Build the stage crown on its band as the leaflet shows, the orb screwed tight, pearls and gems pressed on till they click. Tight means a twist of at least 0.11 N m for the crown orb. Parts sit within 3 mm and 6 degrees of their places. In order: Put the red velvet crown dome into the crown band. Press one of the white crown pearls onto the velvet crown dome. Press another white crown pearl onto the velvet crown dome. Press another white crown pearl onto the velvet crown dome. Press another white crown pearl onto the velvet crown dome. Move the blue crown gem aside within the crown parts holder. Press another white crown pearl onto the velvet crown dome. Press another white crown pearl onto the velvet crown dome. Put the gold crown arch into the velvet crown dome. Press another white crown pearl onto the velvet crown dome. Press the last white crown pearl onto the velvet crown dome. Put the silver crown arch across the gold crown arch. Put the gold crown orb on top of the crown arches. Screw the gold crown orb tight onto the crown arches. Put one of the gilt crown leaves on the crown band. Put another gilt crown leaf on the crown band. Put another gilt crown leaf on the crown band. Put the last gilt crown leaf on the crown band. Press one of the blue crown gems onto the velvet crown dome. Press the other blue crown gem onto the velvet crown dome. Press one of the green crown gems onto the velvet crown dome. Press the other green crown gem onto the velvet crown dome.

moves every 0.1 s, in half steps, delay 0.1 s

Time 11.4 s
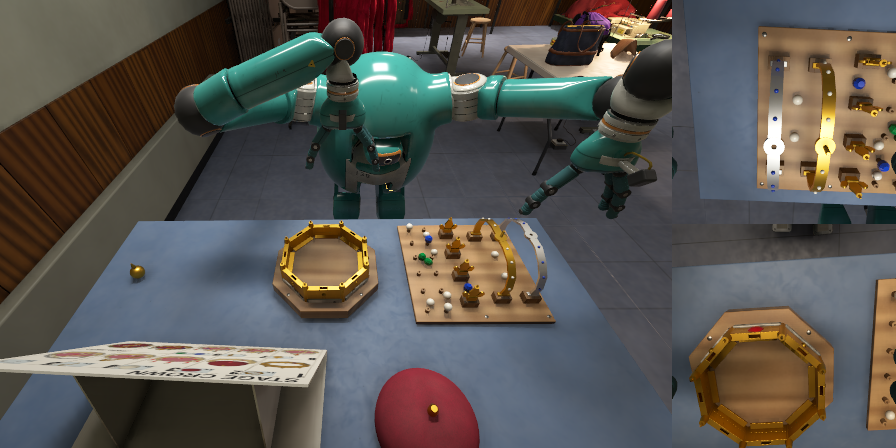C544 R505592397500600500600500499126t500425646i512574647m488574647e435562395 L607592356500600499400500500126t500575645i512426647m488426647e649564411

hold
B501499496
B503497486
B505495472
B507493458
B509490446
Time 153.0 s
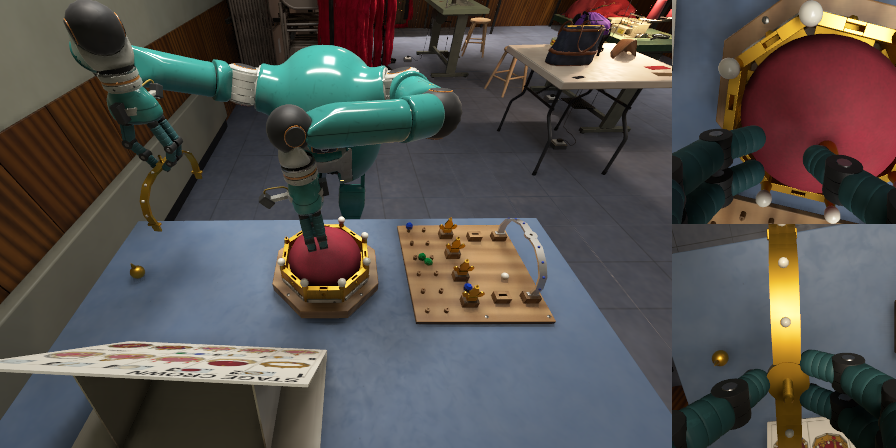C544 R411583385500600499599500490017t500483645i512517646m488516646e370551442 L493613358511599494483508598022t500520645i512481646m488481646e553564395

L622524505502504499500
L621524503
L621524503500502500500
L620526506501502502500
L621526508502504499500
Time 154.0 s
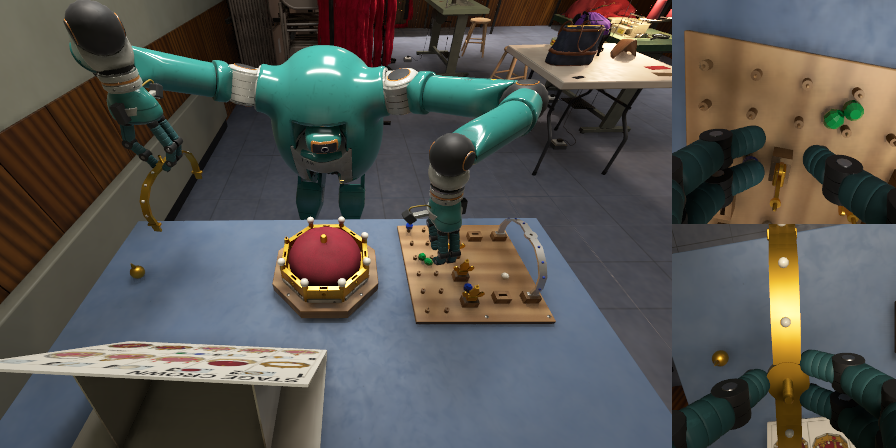C544 R411583385500600499599500490017t500483645i512517646m488516646e370552442 L559627360510599494489507599022t500520645i512481646m488481646e605569418

L620524506502502499500
L610526504502502499500
L598526503500502500500
L579524503500502500500
L559524503
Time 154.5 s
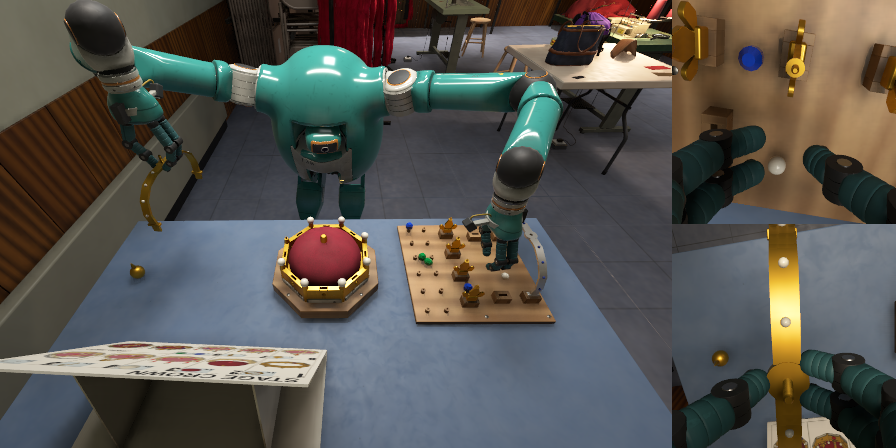C544 R411583385500600499599500490017t500483645i512517646m488516646e370552442 L590634361510599494491507599022t500520645i512481646m488481646e616569432

L538522500
L522518499
L509510500
hold
hold
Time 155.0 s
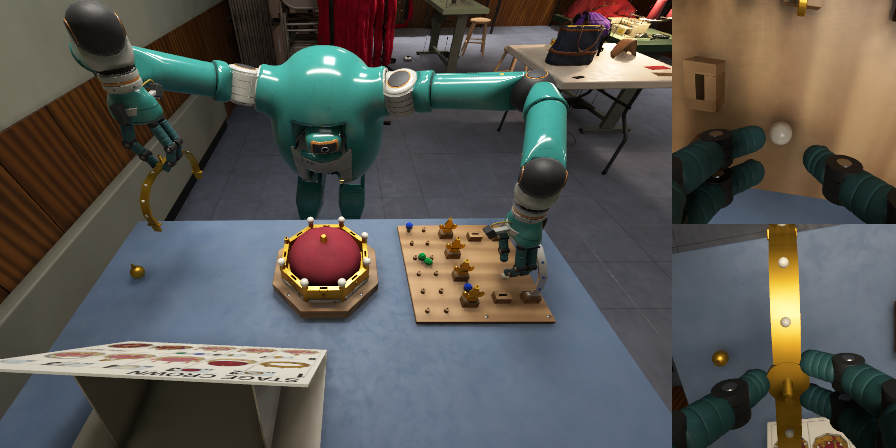C544 R411583385500600499599500490017t500483645i512517646m488516646e370552442 L600639361510599494492507599022t500520645i512481646m488481646e617570435

L499512498498502501500
L501526497
L504532498
L503532496e497504493
L504526498e497502495
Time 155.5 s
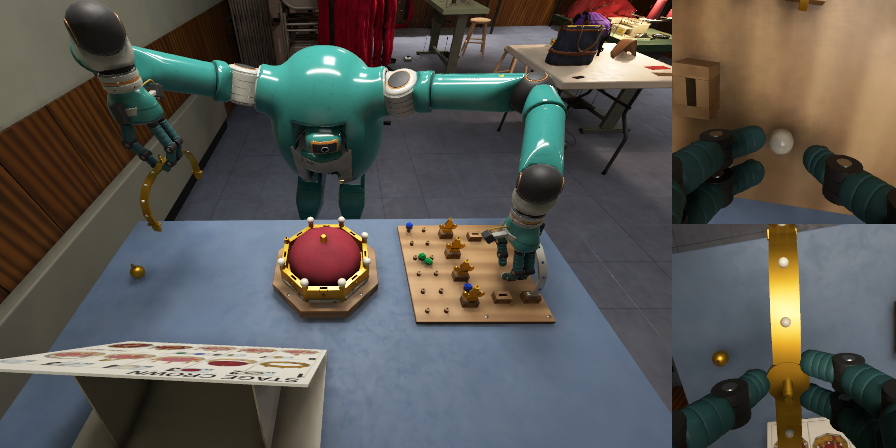C544 R411583385500600499599500490017t500483645i512517646m488516646e370552442 L600643361510599493493507599022t500520645i512481646m488481646e617571435

L502518499e498502496
L500512500
hold
L500502500t500501500
Lt500497500i500503500m500503500
Lt500496500i500504500m500504500
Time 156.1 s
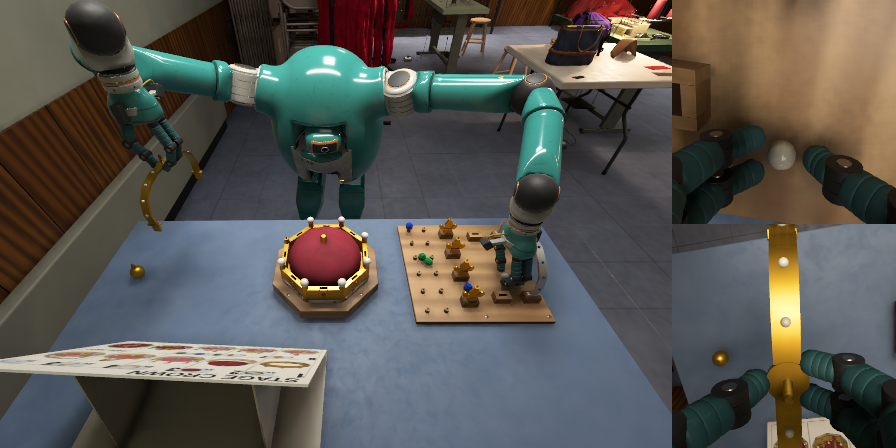C544 R411583385500600499599500490017t500483645i512517646m488516646e370552442 L601648361510599493493507599022t500520645i512481646m488481646e617571434

hold
Lt500496500i500504500m500504500
Lt500496500i500504500m500504500
Li500504500
Lt500496500i500504500m500504500
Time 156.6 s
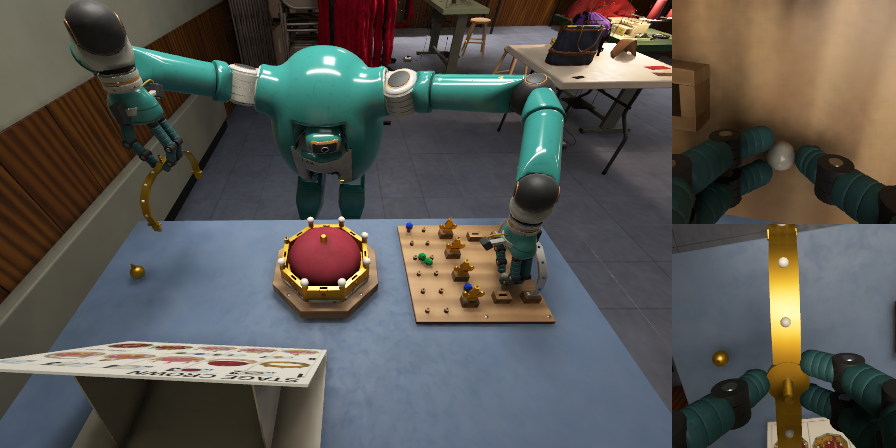C544 R411583385500600499599500490017t500483645i512517646m488516646e370552442 L600648361510599494493507599011t500515645i512486646m488486646e617571434

Lt500501500i500504500m500499500
Li500505500m500499500
Lt500498499i500501499m500502499
Lt500493497i500503498m500505498
Lt500493498
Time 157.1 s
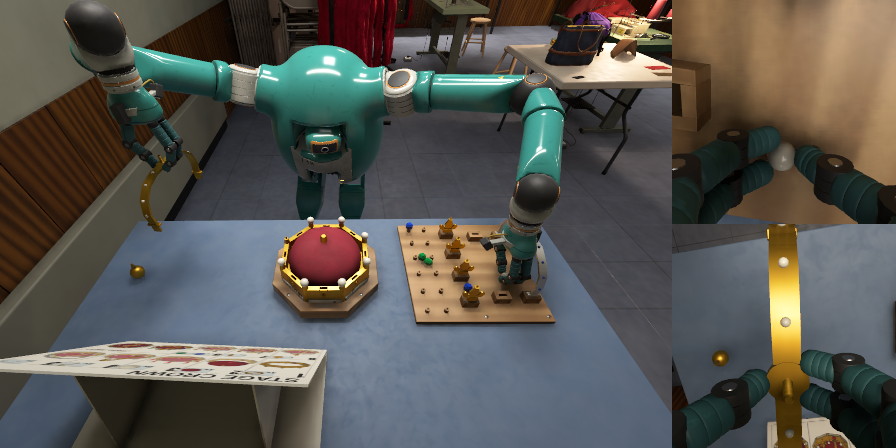C544 R411583385500600499599500490017t500483645i512517646m488516646e370552442 L600648361510599493492507599009t500515645i512489647m488487646e617571434

Lt500495498i500502499m500503499
Lt500495499i500503499m500504499
Lt500494498i500504499m500505499
hold
Lm500506498
L500498500t500493498
L498484501i500505498
L496466502t500493497m500507497
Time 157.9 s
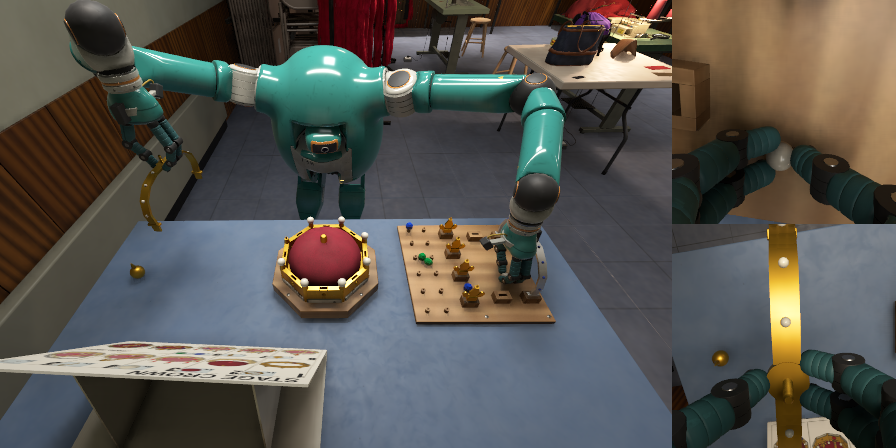C544 R411583385500600499599500490017t500483645i512517646m488516646e370552442 L600647361510599494493507599007t500512645i512490646m488487646e617571434

L490446502t500492497
L483430506i500505498m500508497
L468424508500502500500
L455426508500504500500
L438436509500506500500i500506498
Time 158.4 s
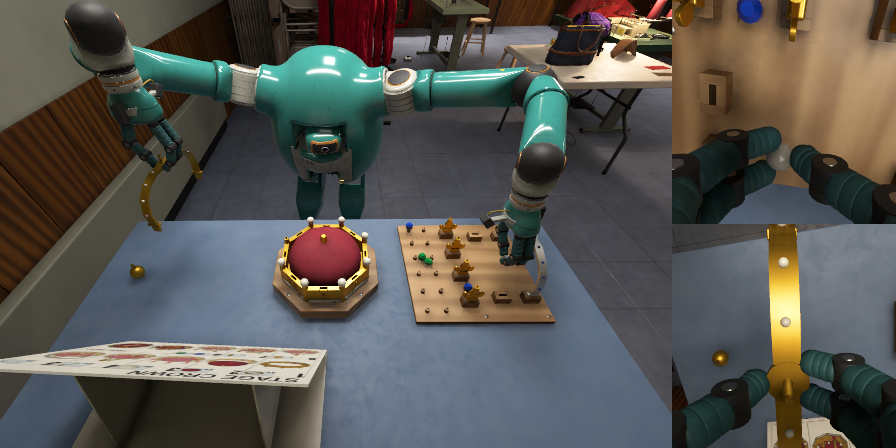C544 R411583385500600499599500490017t500483645i512517646m488516646e370552442 L595630362510599493494508599006t500512645i512490646m488488646e617567436

L423450510500506500500
L406468511502506499500t500491496m500508497
L393482512502508499500m500509497e474498459
L386488511501508502500e466496452
L384492512501508502500e463500449
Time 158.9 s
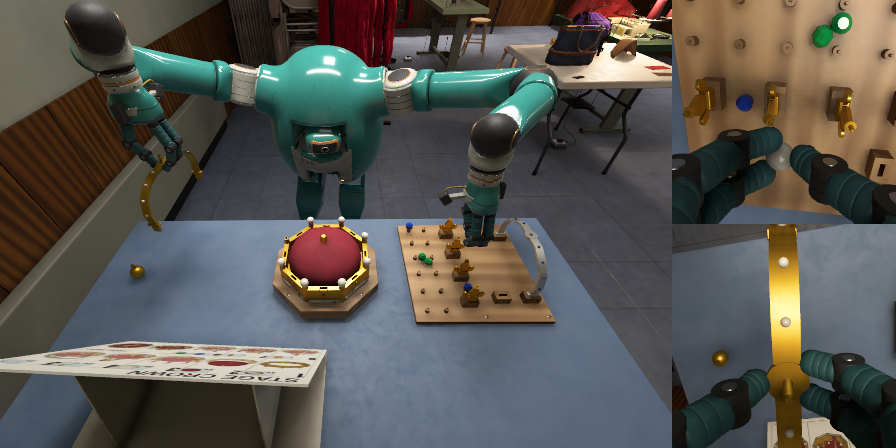C544 R411583385500600499599500490017t500483645i512517646m488516646e370552442 L571620366510599492500508600005t500512645i512491646m488488646e613566430

L382494513500510500500e452504441
L382494511500510500500e444504438
L382494511501508502500e438502438
L382494513501508502500e433500443
L380494512500510500500e425500443
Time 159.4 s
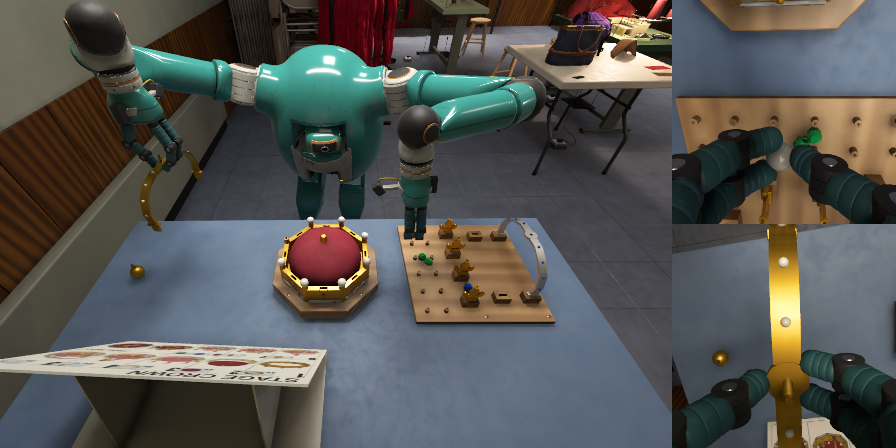C544 R411583385500600499599500490017t500483645i512517646m488516646e370551442 L538618369509599492508507599005t500512645i512491646m488488646e599566414

L382494511500510500500e416502444
L382492511501510502500e411496451
L382494513501510502500
L382494513498508501500
L382496513500508500500
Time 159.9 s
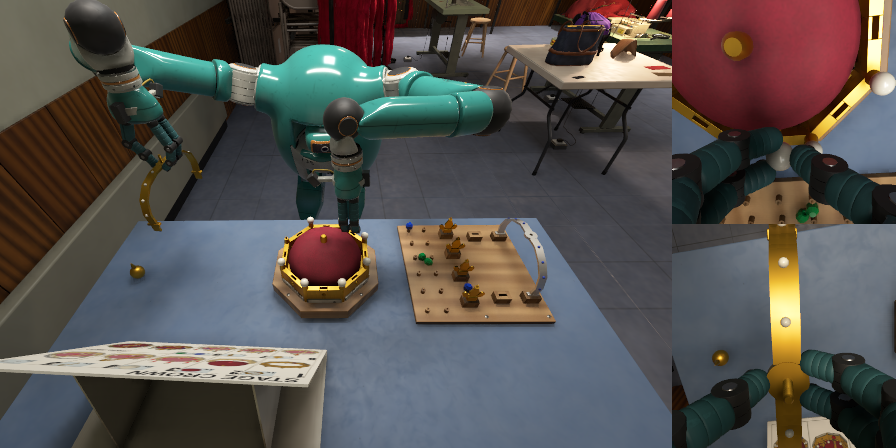C544 R411583385500600499599500490017t500483645i512517646m488516646e370551442 L506616373508599491517507598005t500512645i512491646m488488646e576565400

L384494512500510500500
L389498512498510501500
L403506510499508503500
L420514509501506502500
L443522507500504500500
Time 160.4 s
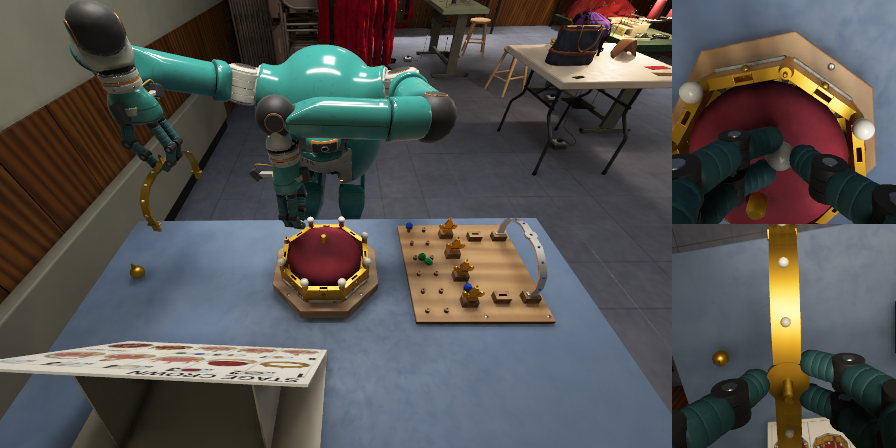C544 R411583385500600499599500490017t500483645i512517646m488516646e370551442 L477616376507599491525507597005t500512645i512491646m488488646e548566394

L464526504
L481526502499502503500
L494522501
L500512500
L500504500
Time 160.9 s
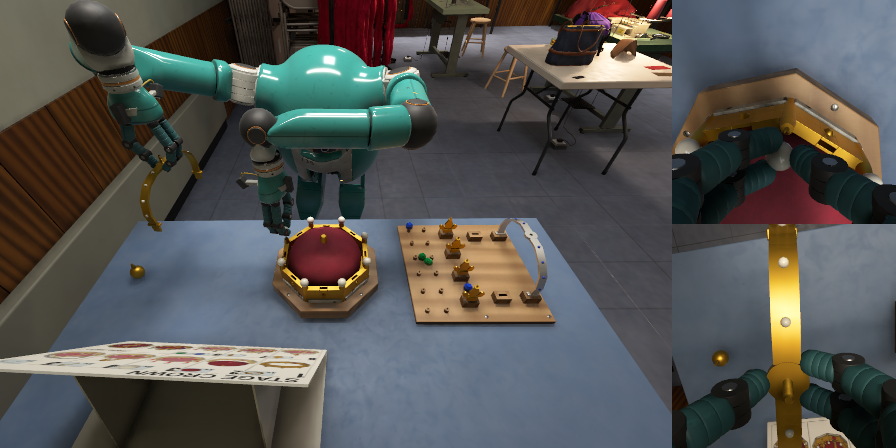C544 R411583385500600499599500490017t500483645i512517646m488516646e370551442 L470623377507599491527507596005t500512645i512491646m488488646e540569394

hold
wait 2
L499504503
L499508503
L499512503i500504499m500510496
L499512503
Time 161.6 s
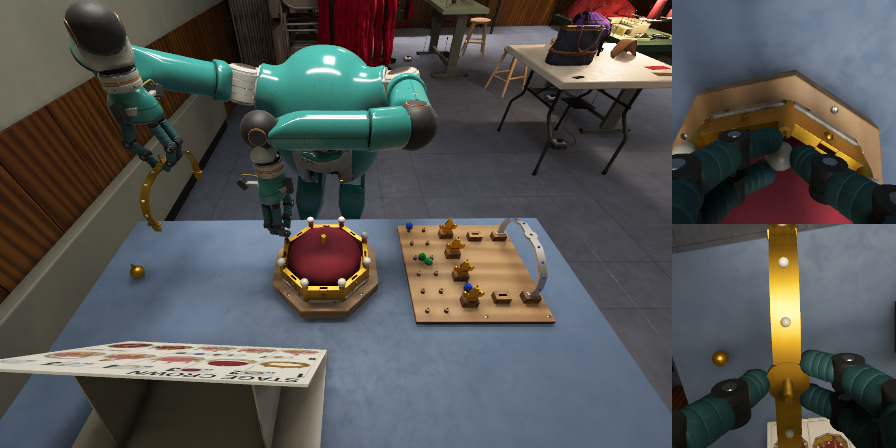C544 R411583385500600499599500490017t500483645i512517646m488516646e370551442 L469624378507599490527507596005t500512645i512491646m488488646e540570394

L499512503
L499510503
L498508501
L498508501
L500508500
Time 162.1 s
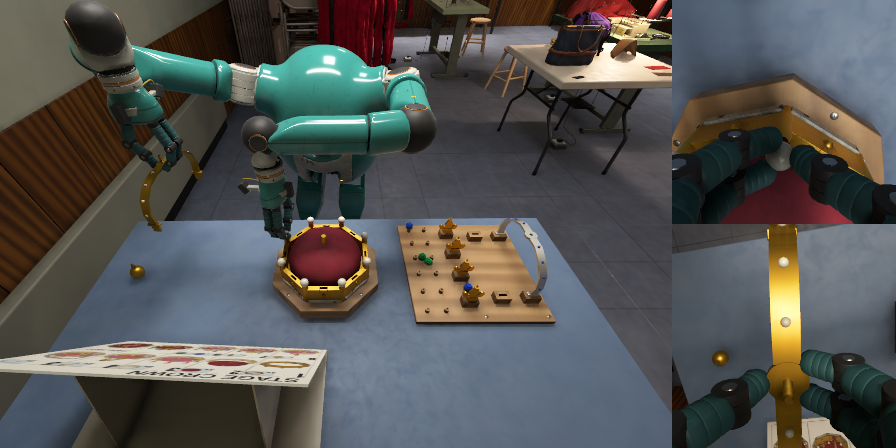C544 R411583385500600499599500490017t500483645i512517646m488516646e370551442 L469627378507599490527507596005t500512645i512491646m488488646e540571394

L500508500
L500506500
L500506500
L500508500
hold
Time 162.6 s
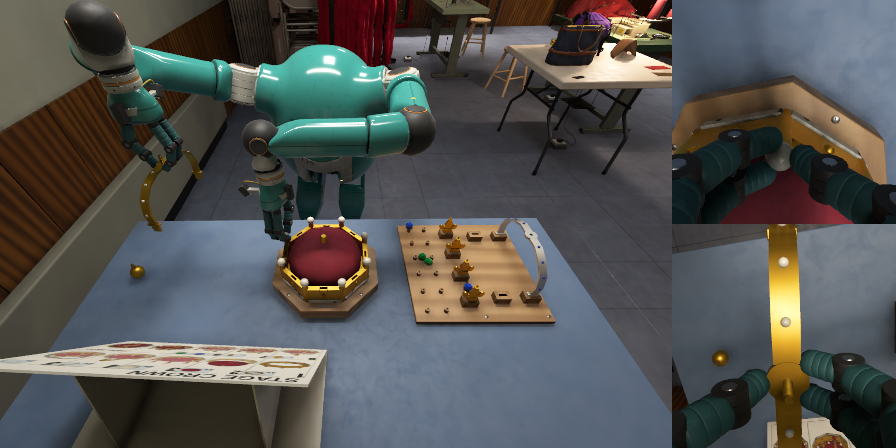C544 R411583385500600499599500490017t500483645i512517646m488516646e370551442 L469628378507599490527508596005t500512645i512491646m488488646e540572394

L500500500
hold
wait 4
Lt500494497i500503499m500507497
Lt500498499i500501499m500502499
Lt500501500i500499500m500499500
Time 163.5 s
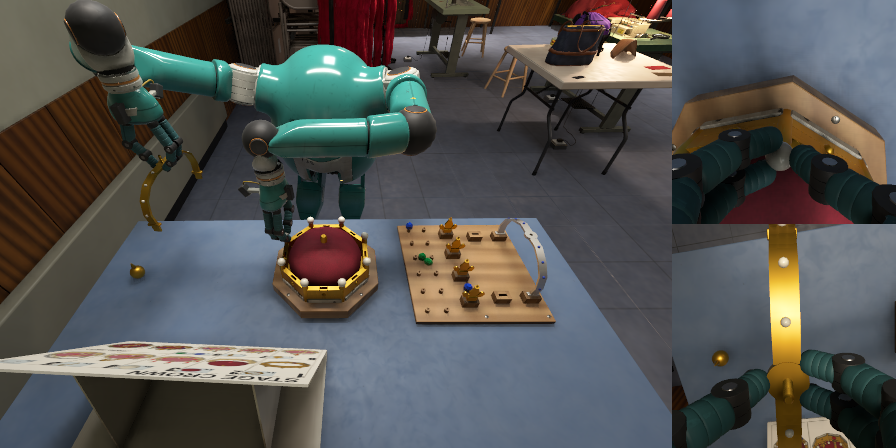C544 R411583385500600499599500490017t500483645i512517646m488516646e370551442 L469628378507599490527507596005t500512645i512491646m488488646e540572394

Lt500502500i500497500m500498500
L500500500499500498500t500503500i500496500m500497500
Lt500505500i500494500m500496500
Rt500513495i500488496m500488495 Lt500506500i500491501m500494500
Li500493501
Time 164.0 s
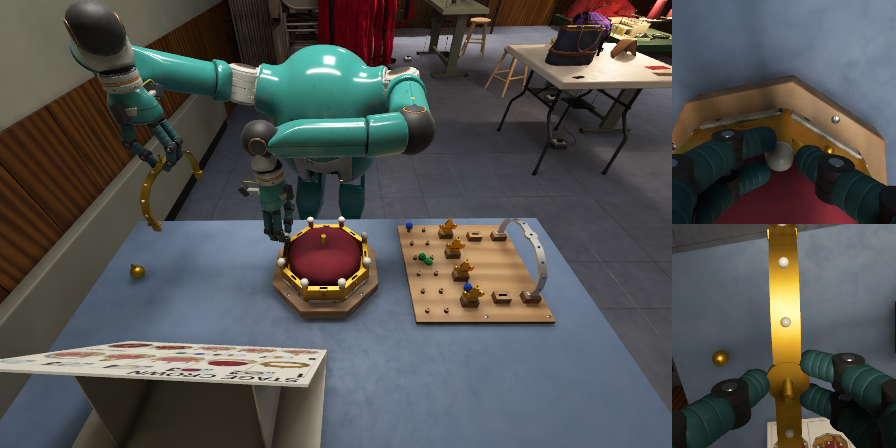C544 R411583385500600499599500490017t500483645i512517646m488516646e370551442 L469628378507599490527508596014t500516645i512486646m488484646e539572394

Lm500498500
Li500499500
L500496500t500506500i500494500m500495500
L500482500
L504466498m500495500
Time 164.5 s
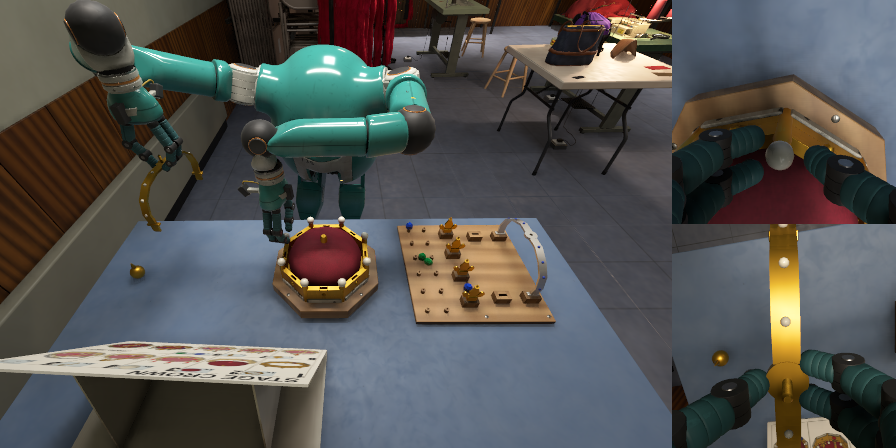C544 R411583385500600499599500490017t500483645i512517646m488516646e370551442 L469628378507599490527508596026t500522645i512479647m488479647e539572394

L513452499501496502500
R502498499 L526448499501490502500
R510492498 L550452499501480502500
R521490497 L572462497499472503500
R540494492500498500500 L592476494499466503500
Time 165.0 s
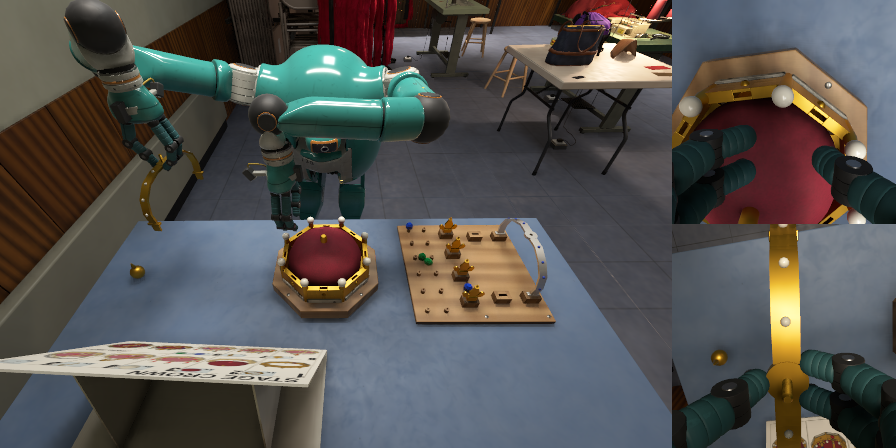C544 R412582385500600499599500490017t500483645i512517646m488516646e371551441 L477615378507599491516508598033t500526645i512475647m488475647e545566394

R562502486 L605486493500462504500
R585512483500496500500 L611492492500458504500
R601520479500494500500e553496449 L616498494502456504500
R608526476m500489496e561496447 L616498494502458504500
R611526477502496499500e568502446 L616498494502458504500
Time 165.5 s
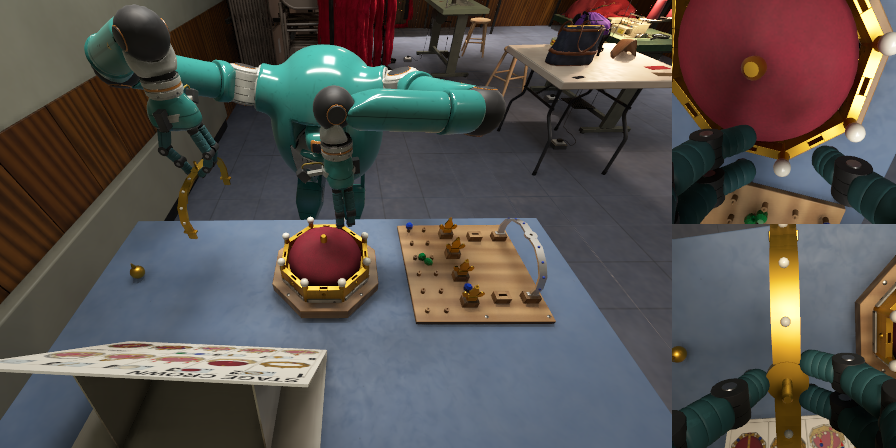C544 R433585381500600500600500493017t500483645i512517646m488516646e380550431 L507612376505600493478508597033t500526645i512475647m488475647e572565399

R609528478501496497500e571504449 L616498494502456504500
R611530477499494498500e577504453 L618498493502456504500
R611528477e583504457 L616498494501456502500
R611530477500496500500 L616498494501456502500
R609528478500496500500 L616498492501456502500
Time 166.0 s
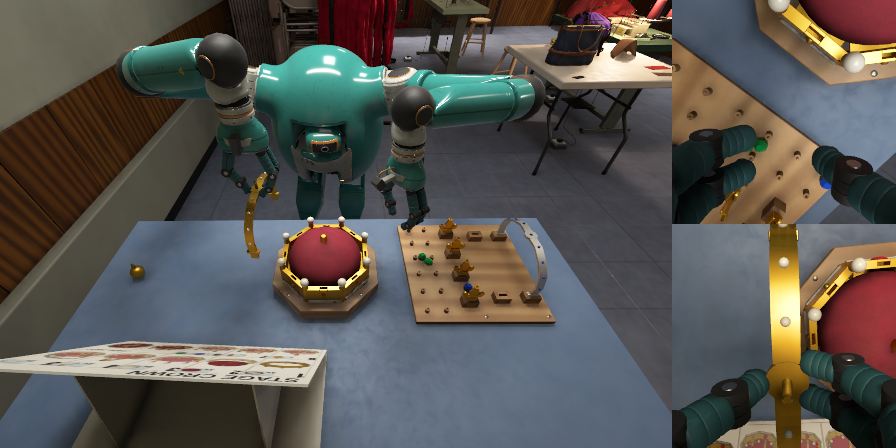C544 R463593374500600501600500497017t500483645i512517646m488516646e401551417 L539612374504600496440506580033t500526645i512475647m488475647e598565413

R604530478501494497500 L616498492501456502500
R594530480 L616498494501458502500e548486566
R581530484499496498500 L616498494502458504500
R561528489 L615496495501456502500
R542526491 L615498495501456502500
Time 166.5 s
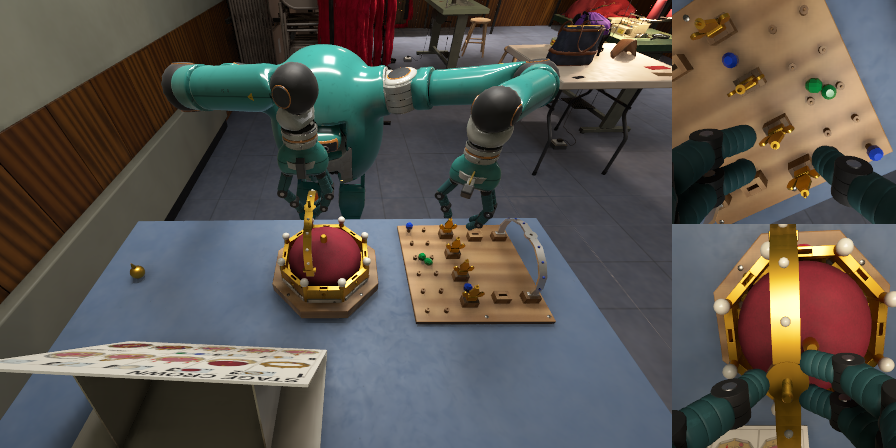C544 R489601369501600501600499501017t500483645i512517646m488516646e426555410 L570611372501600498413502550033t500526645i512475647m488475647e613562431

R523522493 L614498493501456502500
R510518498e508504498 L612498494501458502500
R502510499e502498499 L599502495502462499500
L586506495502468499500
R498498501500498500500 L566510495502476499500
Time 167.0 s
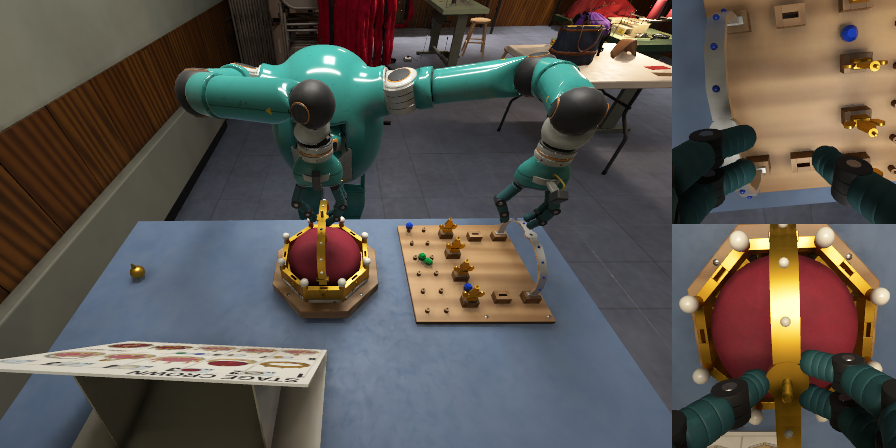C544 R493605368501600501600499501017t500483645i512517646m488516646e432558409 L600611370500600500401500513033t500526645i512475647m488475647e619562441

L547512498500482500500
L528512498500490500500
L513512500500496500500
L504508500
hold
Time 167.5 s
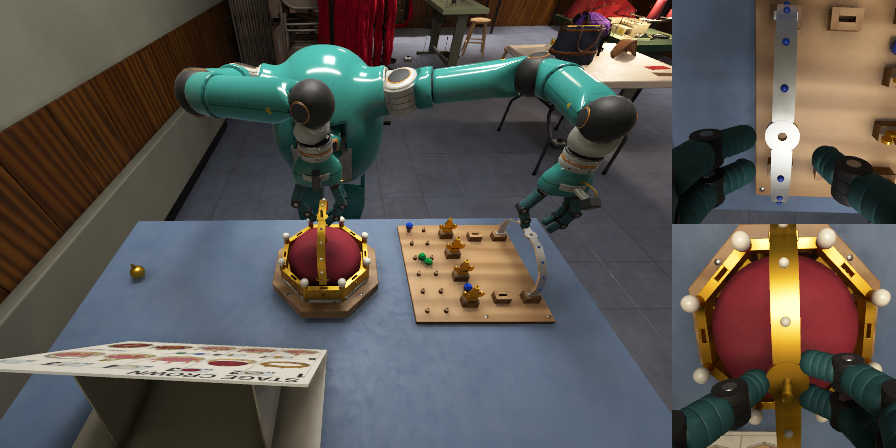C544 R493605368501600501600499502017t500483645i512517646m488516646e431558409 L609614369499600501400499501033t500526645i512475647m488475647e620563443

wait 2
R502502499501500502500
R504508498
R504510498504500503500
R501512497504500503500
R501510497
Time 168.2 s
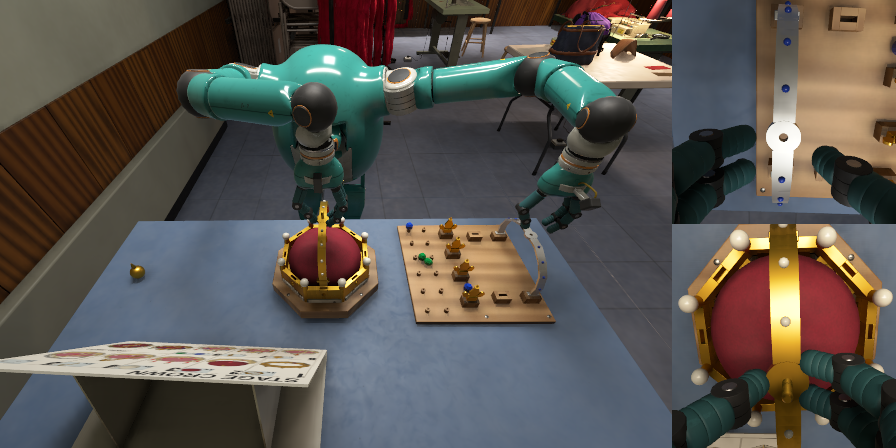C544 R494607368500600502600500502017t500483645i512517646m488516646e433558409 L609615369500600501400500501033t500526645i512475647m488475647e620563443

R501510497
R500510500
R500510500
R500510500
R500512500m500490497
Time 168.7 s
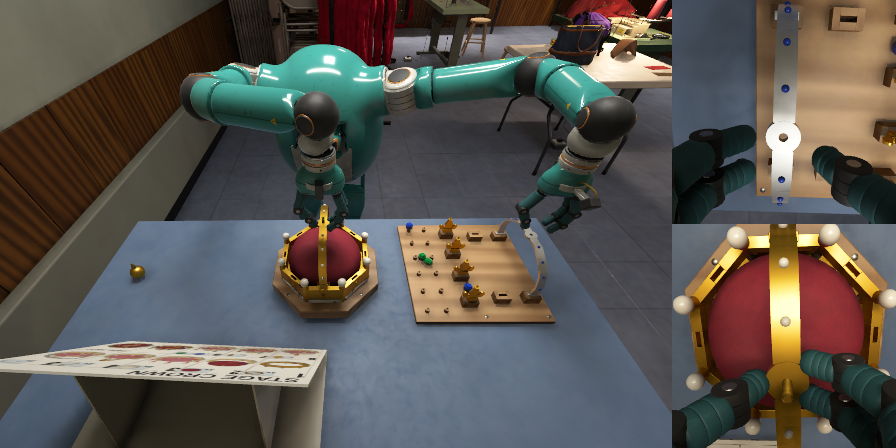C544 R494610367499600503600501502017t500483645i512517646m488516646e434560408 L609615369500600501400500501033t500526645i512475647m488475647e620563443

R500512500
R500510500
R500508500
R500506500
R500504500
